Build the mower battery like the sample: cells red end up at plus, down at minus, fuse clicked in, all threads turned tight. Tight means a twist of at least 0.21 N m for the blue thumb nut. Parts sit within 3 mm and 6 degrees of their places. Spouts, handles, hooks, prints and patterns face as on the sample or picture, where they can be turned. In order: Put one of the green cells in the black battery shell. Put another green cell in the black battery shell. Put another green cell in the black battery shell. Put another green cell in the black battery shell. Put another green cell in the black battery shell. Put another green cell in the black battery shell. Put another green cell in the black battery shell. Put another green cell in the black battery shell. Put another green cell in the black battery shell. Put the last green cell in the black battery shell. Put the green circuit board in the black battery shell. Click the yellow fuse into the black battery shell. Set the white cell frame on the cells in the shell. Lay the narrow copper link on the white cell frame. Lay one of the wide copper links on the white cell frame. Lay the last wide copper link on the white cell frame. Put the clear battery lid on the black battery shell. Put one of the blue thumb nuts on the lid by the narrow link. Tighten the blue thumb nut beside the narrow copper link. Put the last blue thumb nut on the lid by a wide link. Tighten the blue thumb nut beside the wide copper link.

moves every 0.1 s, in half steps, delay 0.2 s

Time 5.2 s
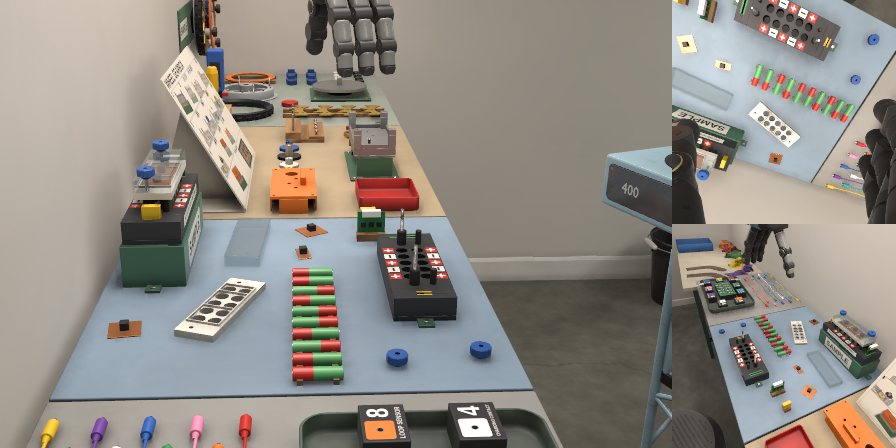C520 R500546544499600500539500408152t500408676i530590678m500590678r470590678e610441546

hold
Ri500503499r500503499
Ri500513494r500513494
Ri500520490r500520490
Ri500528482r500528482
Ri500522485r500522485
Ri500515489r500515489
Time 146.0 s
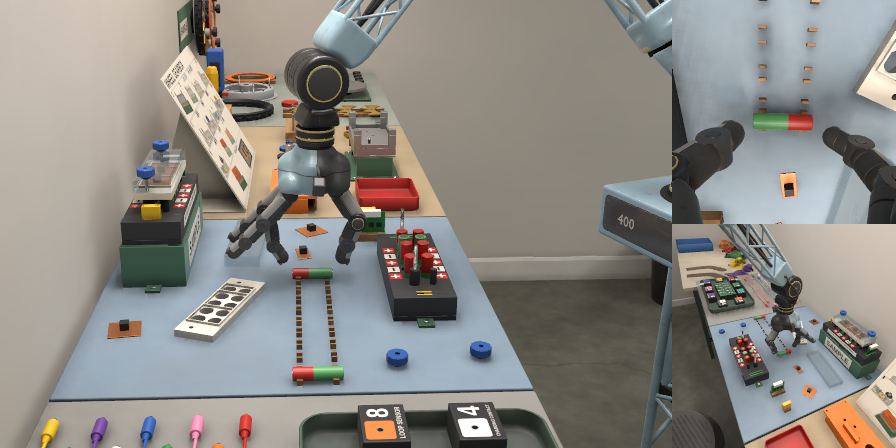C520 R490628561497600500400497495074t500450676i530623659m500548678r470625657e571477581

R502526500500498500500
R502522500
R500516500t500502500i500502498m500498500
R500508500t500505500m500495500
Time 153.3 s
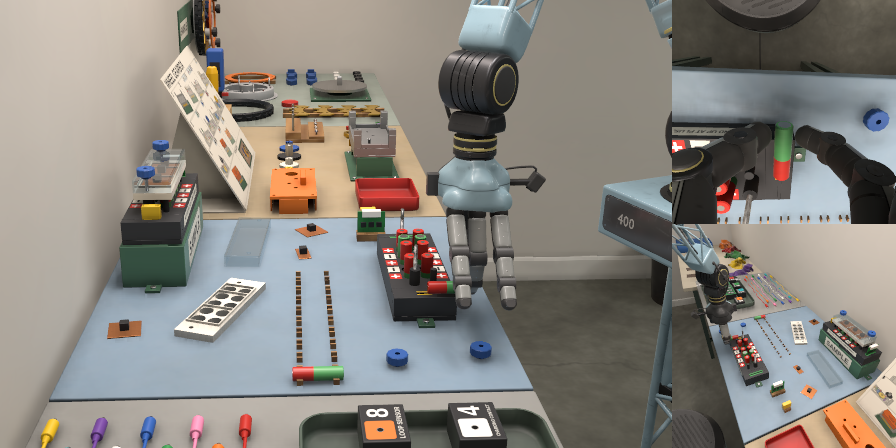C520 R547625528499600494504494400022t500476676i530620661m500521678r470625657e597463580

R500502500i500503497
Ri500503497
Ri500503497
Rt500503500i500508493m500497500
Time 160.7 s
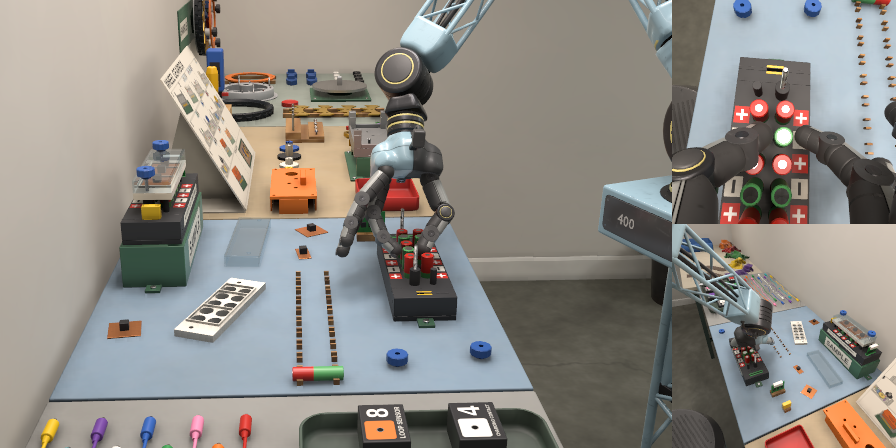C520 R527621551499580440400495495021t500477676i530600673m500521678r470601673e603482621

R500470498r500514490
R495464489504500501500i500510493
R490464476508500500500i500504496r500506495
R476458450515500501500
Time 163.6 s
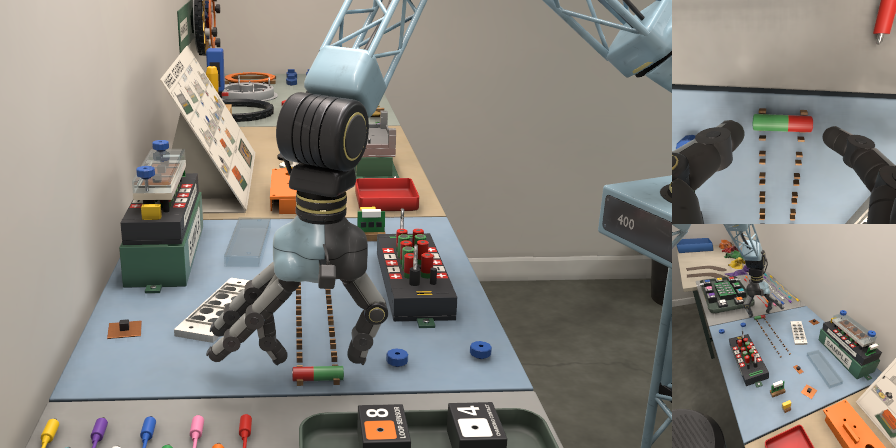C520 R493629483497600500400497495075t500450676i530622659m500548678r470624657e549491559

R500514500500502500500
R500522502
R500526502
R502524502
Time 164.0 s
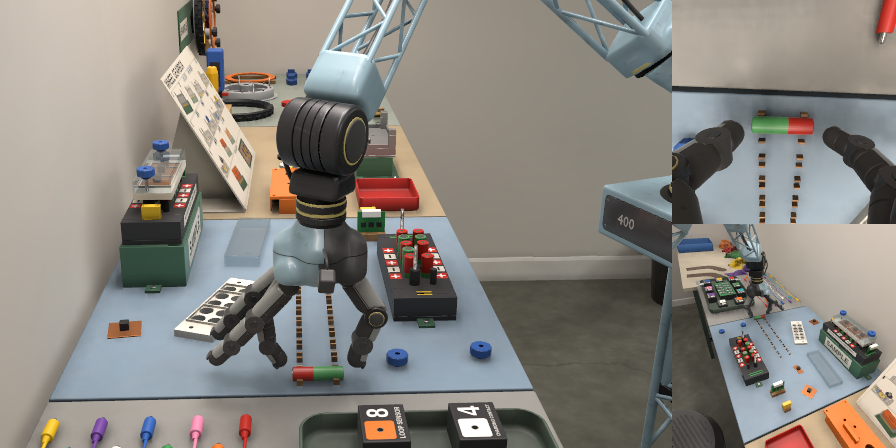C520 R493631483497600500400497496075t500450676i530622659m500548678r470624657e548492559

R500516500t500502500i500502498m500498500
R500508500t500505500m500495500
hold
Rm500495500
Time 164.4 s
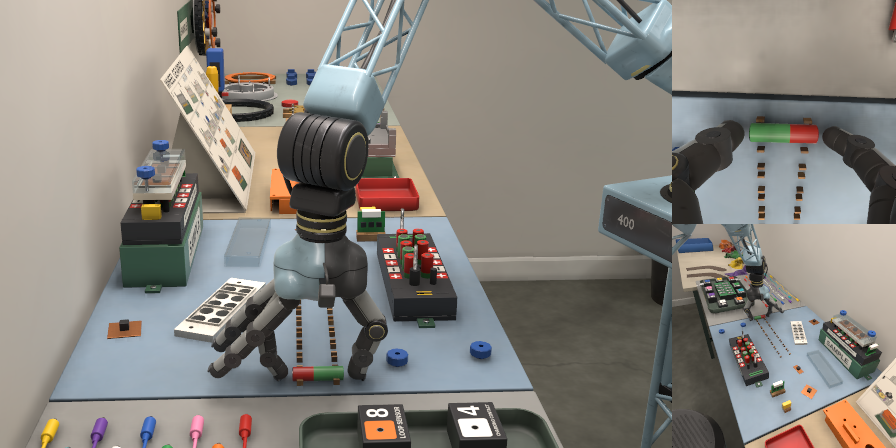C520 R493634483497600500400497496074t500450676i530622659m500547678r470624657e546494558

Rt500505500m500495500
Rt500505500m500495500
Rt500505500m500494500
Rt500505500m500494500
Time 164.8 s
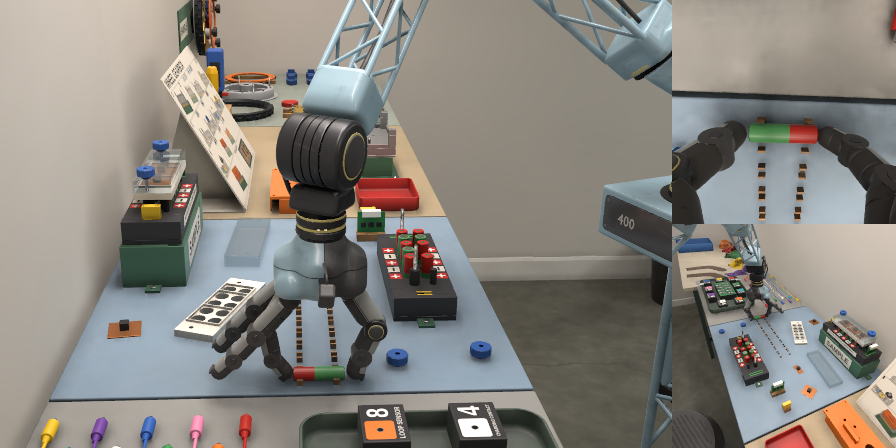C520 R493635483498600500400498496066t500453676i530621660m500541679r470624657e546494558

Rt500502499m500498499
Rt500505499i500501499m500494498r500496503
R498500500i500497502r500493506
R501492504i500496504r500492506
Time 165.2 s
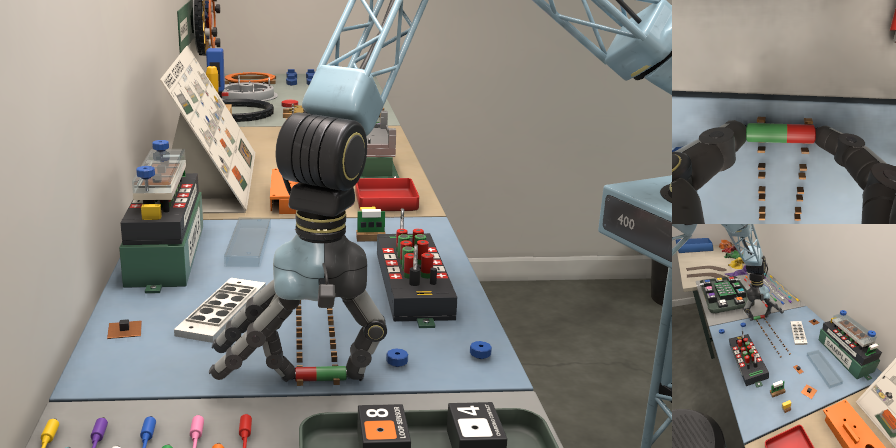C520 R493635483498600500400498496063t500453676i530621660m500539678r470624657e546494558

R508482508i500496503r500492506
R526468523i500498501r500492506e530470522
R544460541i500497502r500493505e547456534
R566460563i500495503r500494504e566442544
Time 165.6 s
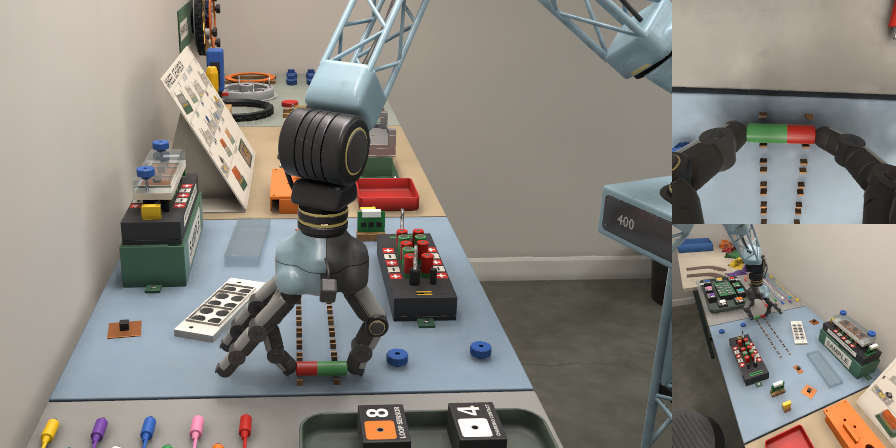C520 R494632484497600500400497496061t500454676i530616665m500538678r470615664e547493558

R582466580i500494504r500494504e579436548
R592476590e587436548
R595482593i500495503r500497502e590440545
R597486591e591446541
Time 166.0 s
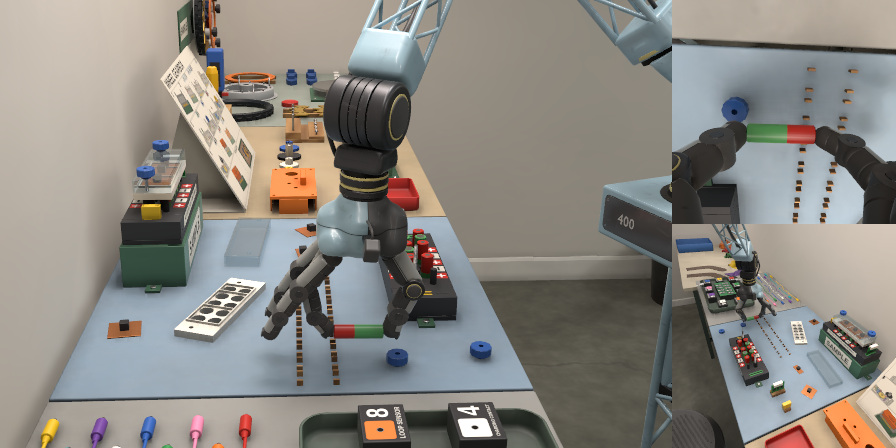C520 R508625497496600500400496496061t500454676i530610668m500538678r470608669e560482566

R595490591e592450536
R592496590e591456530
R587500583e583462524
R569506566e561474517
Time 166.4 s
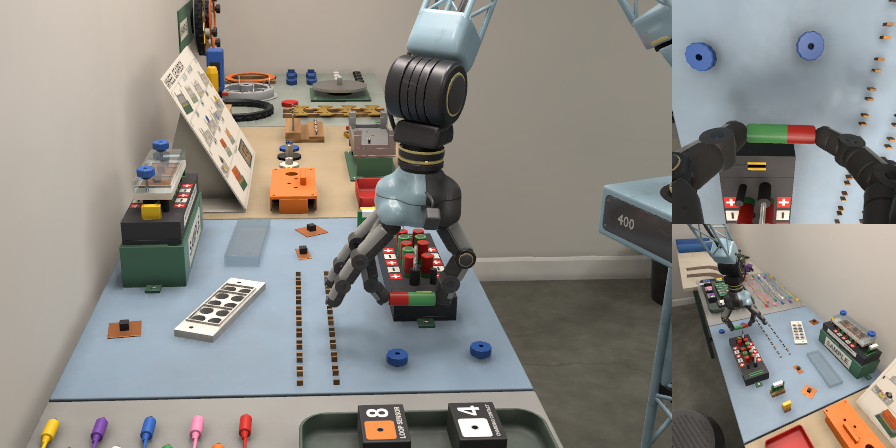C520 R527623515496600500400496496061t500454676i530606670m500538678r470606671e579470574

R548510547e535484510
R524512523e510496506
R508510508t500504500m500496500
Rt500501500m500499500
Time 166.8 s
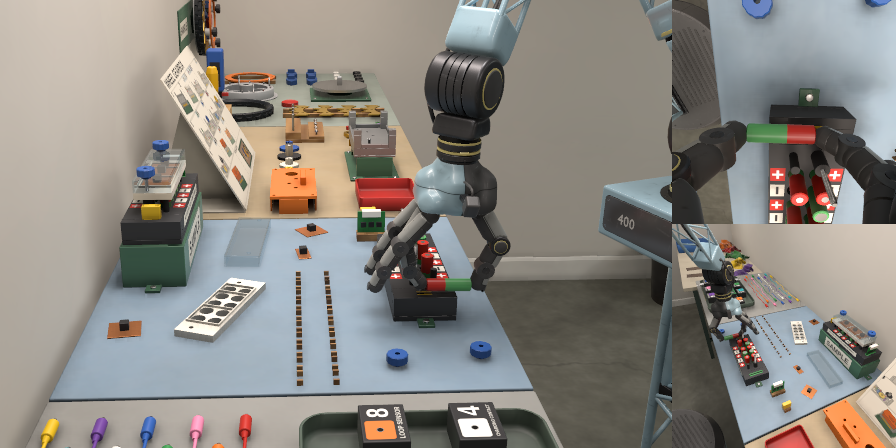C520 R540624527496600500400496496061t500454676i530606670m500538678r470606671e592464577

Rt500499500m500501500
R500500500
R500500500500498500500t500498500m500501500
R500500500
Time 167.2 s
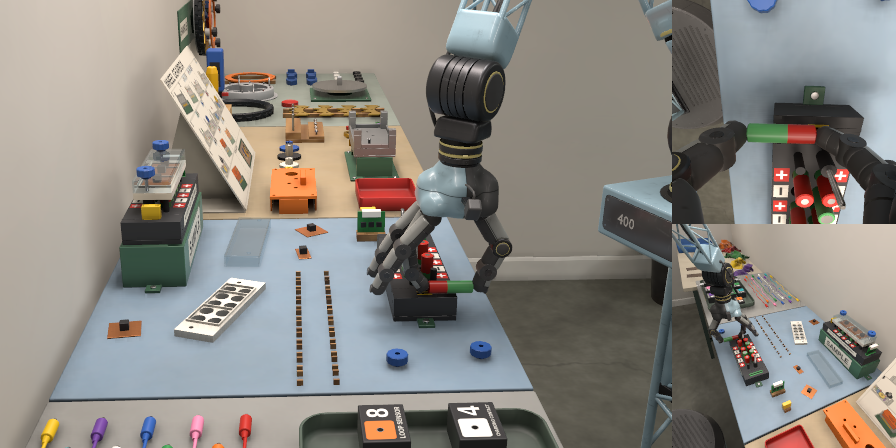C520 R540625528497600500400497496063t500453676i530606670m500540678r470606671e592464578

Rt500496500m500503500
Rt500497500
Rt500499500i500504497m500503500r500504497
Rt500501500i500511493m500504500r500511492
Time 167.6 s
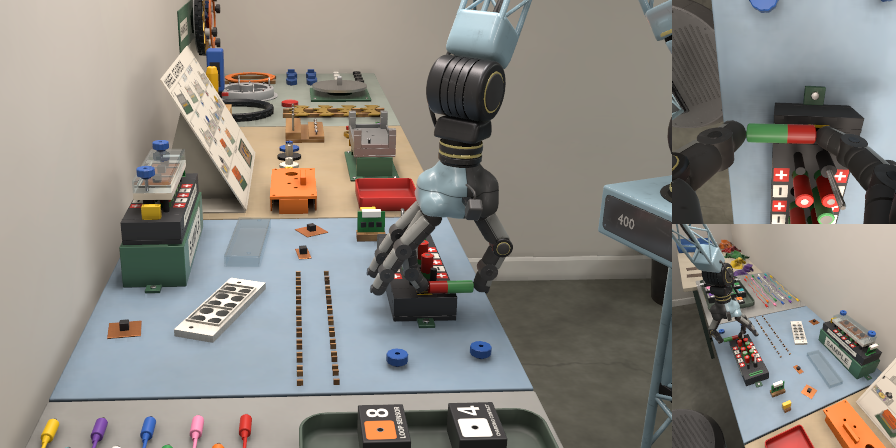C520 R540625528497600500400497495067t500451676i530606670m500541678r470606671e592464578

R500498500t500502500i500513491m500503500r500514490
R500490500i500512491
R502480500500496500500i500509492m500498500r500510492
R504472501500482500500t500505500m500494500
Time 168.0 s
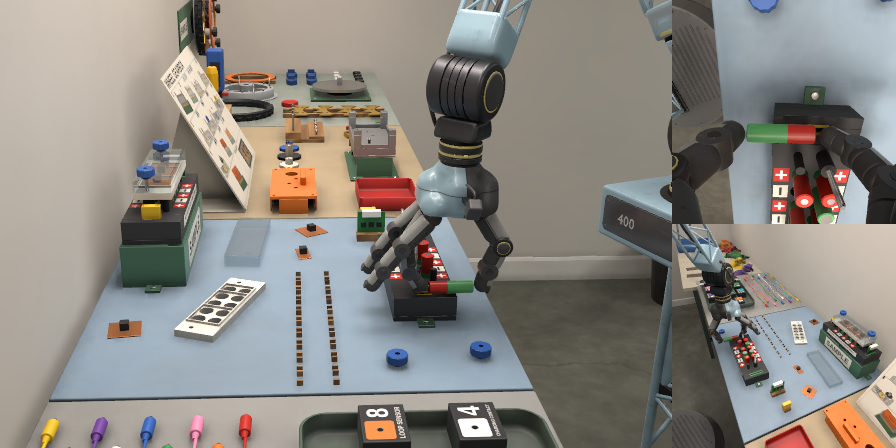C520 R540625528497600500400497495071t500451676i530617663m500545678r470617663e592464578

R504474501500466500500t500508500i500504497m500491500
R506484501500448500500t500511500m500489500e511508539
R508494500500434500500t500512500m500488500e498518552
R511500502500426500500t500512500m500488500e493524559
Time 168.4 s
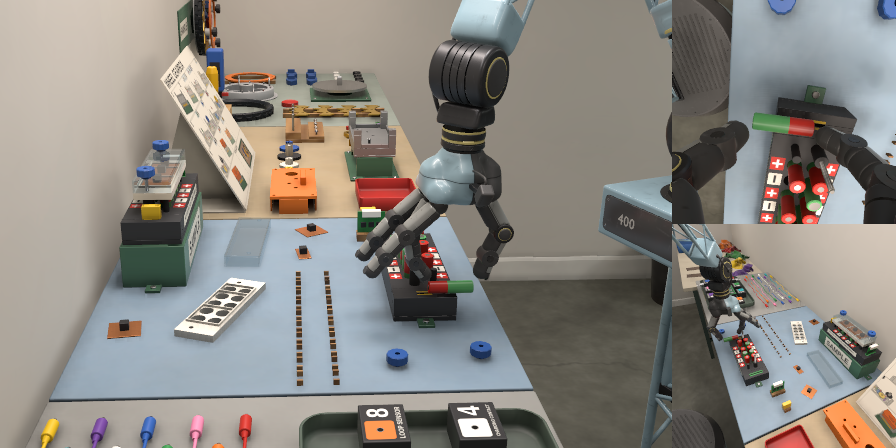C520 R541620528497600500402497479060t500456676i530625656m500539678r470624657e597462579

R511500502500426500500t500512500m500488500e491528560
R510500500500426500500t500512500m500495500e489532560
R508500500502426500500t500505500m500495500e487534560
R509500502502426500500t500505500e485536559
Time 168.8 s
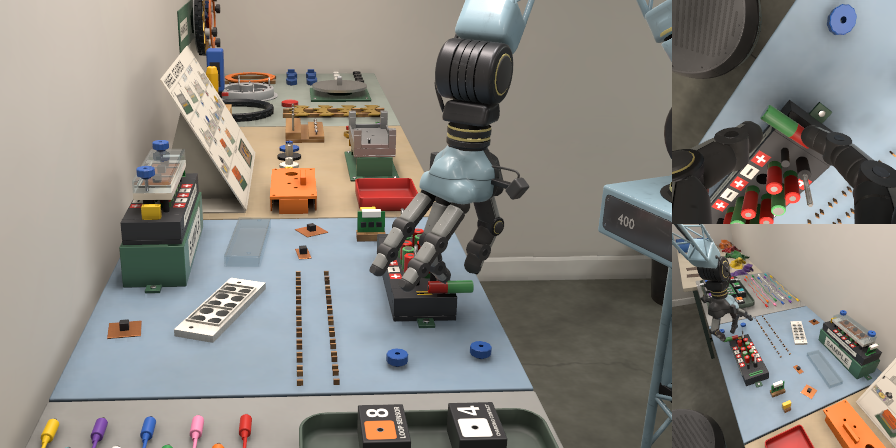C520 R543620528497600498425496434033t500469676i530625657m500525678r470624657e596467590

R510500500500426498500t500502499i500499501m500495499r500499501
R510500500498426498500t500502500i500499500m500499500r500501500
R511500502498430500500t500502499m500497499r500500501
R507500503496444501500t500501500i500501499m500501500r500501500e494540555
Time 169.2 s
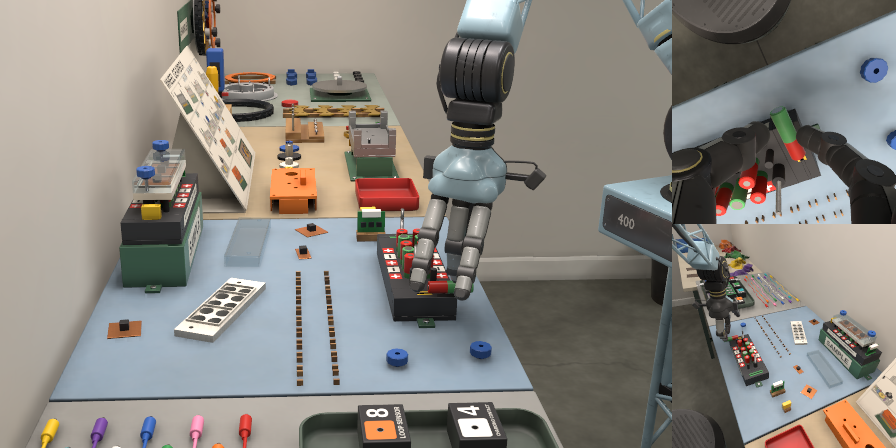C520 R545620528498600497468497405023t500475676i530625657m500521678r470624657e593474602

R506500501496460501500i500505496
R502500502498480498500i500505496
R502500500500492500500
R500500498500500500500
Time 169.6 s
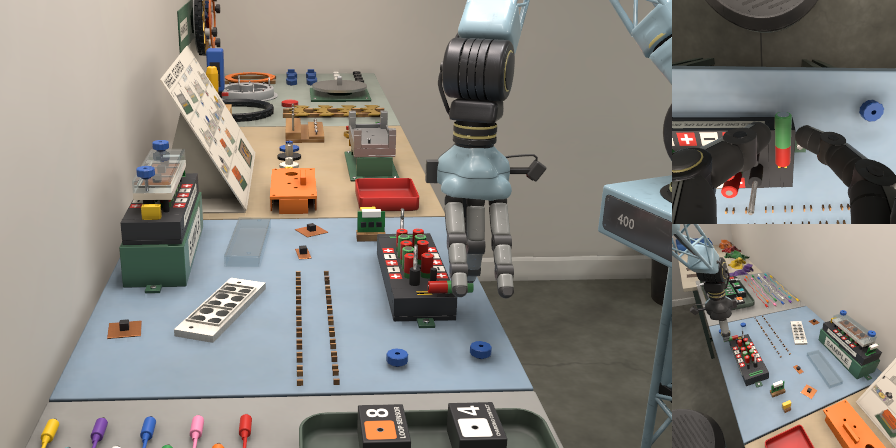C520 R546620529499600495504495400022t500476676i530623658m500521678r470625657e592482613

hold
R500500500
R502502500
R502508502500498500500
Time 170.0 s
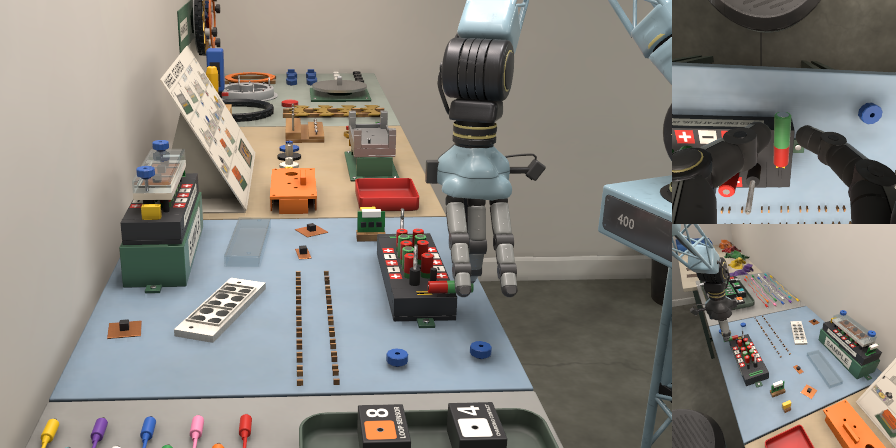C520 R546620528499600495505495400023t500476676i530623658m500522678r470625657e592482614

R502514502
R502520500500498500500
R502522500e482510500
R502522500
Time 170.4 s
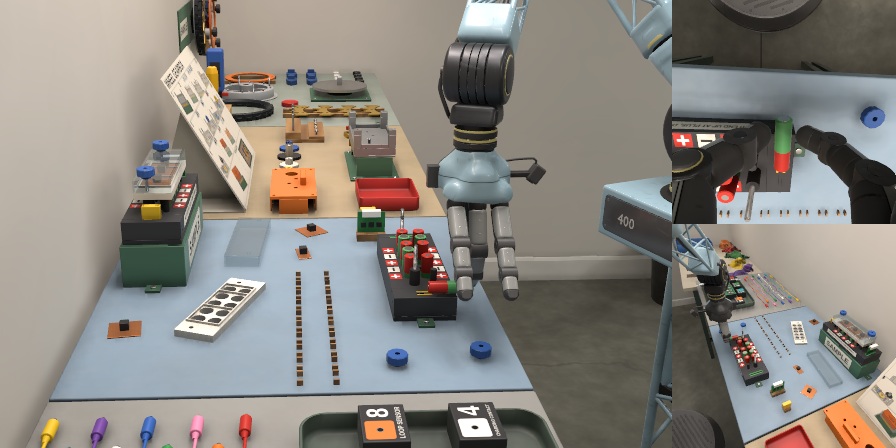C520 R547622529499600495505495400023t500476676i530623658m500522678r470625657e591483614

R500518500
R500514500
R500508500
hold
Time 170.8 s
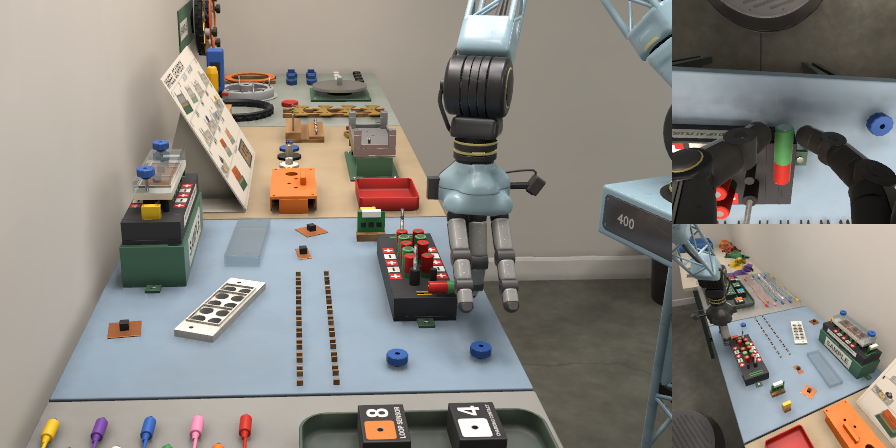C520 R547626528499600495506495400023t500476676i530623658m500522678r470625657e587484613

R500500500
Rt500501500m500499500
Rt500504500m500496500
hold
Rt500504500m500496500
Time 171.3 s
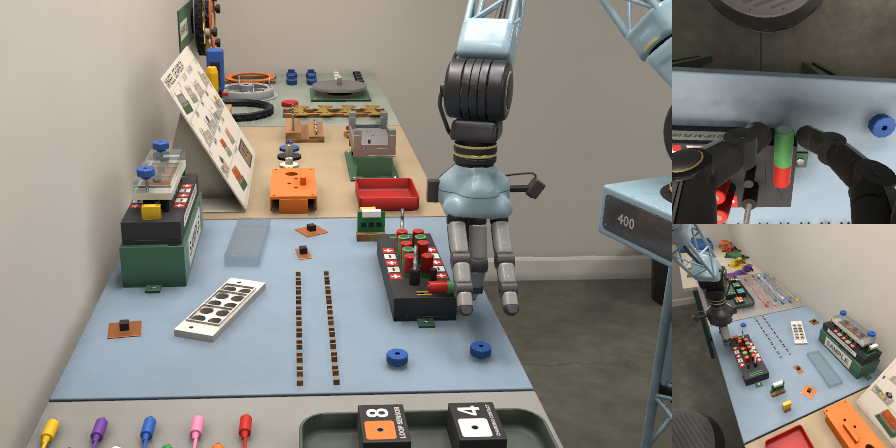C520 R547627529499600495506495400022t500476676i530623658m500521678r470625657e587485613

Rt500504500m500496500
Rt500501500i500501499m500499500
Ri500499500m500498499r500497503
R500494500i500498501r500495504
